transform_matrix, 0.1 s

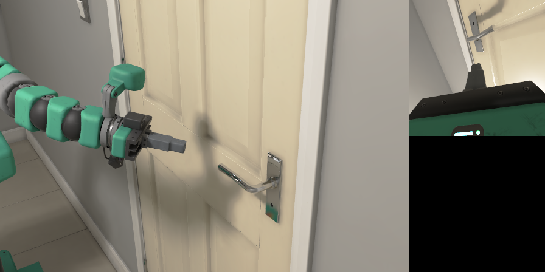R 810 404 1095, 66 73 -18, -74 68 1, 0. Camera 1556 7 1542, -76 46 -45, 53 85 -3
matrix: -0.129 -0.737 0.664 0.810 -0.122 0.676 0.727 0.404 -0.984 0.013 -0.178 1.095; gripper: 0.000

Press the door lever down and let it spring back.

matrix: -0.126 -0.736 0.666 0.810 -0.118 0.677 0.726 0.404 -0.985 0.013 -0.172 1.095
